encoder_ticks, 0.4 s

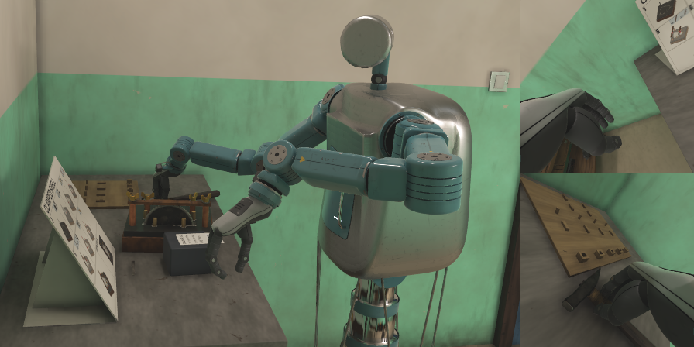R joints 38 32 13 55 -6 -67 44, 514 -629 859, 0 0 -100, 40 -92 0, 10, tips 18 34 124, 24 59 126, 3 58 125. L joints 97 75 -96 125 52 -77 77, 459 359 1041, -1 1 -100, -93 -38 0, 26, tips 15 -26 124, 21 -67 125, 4 -68 125. Torso joints 354. Base. Camera 672 1496 1535, -22 -94 -26, -98 21 6
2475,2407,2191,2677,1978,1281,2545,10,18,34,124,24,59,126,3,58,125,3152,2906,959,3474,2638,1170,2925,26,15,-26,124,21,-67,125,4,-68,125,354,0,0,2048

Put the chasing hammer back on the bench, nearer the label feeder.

2479,2414,2196,2722,1985,1234,2531,0,22,64,110,20,41,120,4,49,120,3152,2907,959,3474,2637,1171,2925,26,15,-27,124,21,-67,125,4,-68,125,354,0,0,2048
